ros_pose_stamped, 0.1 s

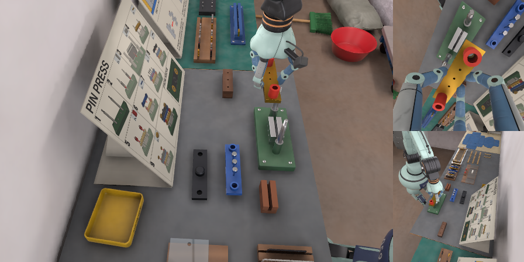R 429 -193 169, -3 -3 -100, 93 36 -4, 33, tips 0 -32 147, 15 15 144, -16 15 144. Base. Camera 356 408 689, 25 -58 -78, -92 -39 0
pose: {position: {x: 0.4293, y: -0.1929, z: 0.1689}, orientation: {x: -0.567, y: -0.823, z: 0.020, w: 0.006}}
gripper: {position: 0.0333}
thumb: {thumb_x: 0.0000, thumb_y: -0.0319, thumb_z: 0.1471}
index: {index_x: 0.0148, index_y: 0.0146, index_z: 0.1440}
middle: {middle_x: -0.0156, middle_y: 0.0145, middle_z: 0.1438}
base: {forward: 0.0000, left: 0.0000, turn_left: 0.000}

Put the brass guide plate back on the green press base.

pose: {position: {x: 0.3996, y: -0.1690, z: 0.1849}, orientation: {x: -0.567, y: -0.823, z: 0.021, w: 0.011}}
gripper: {position: 0.0185}
thumb: {thumb_x: 0.0000, thumb_y: -0.0144, thumb_z: 0.1408}
index: {index_x: 0.0077, index_y: 0.0043, index_z: 0.1391}
middle: {middle_x: -0.0083, middle_y: 0.0044, middle_z: 0.1391}
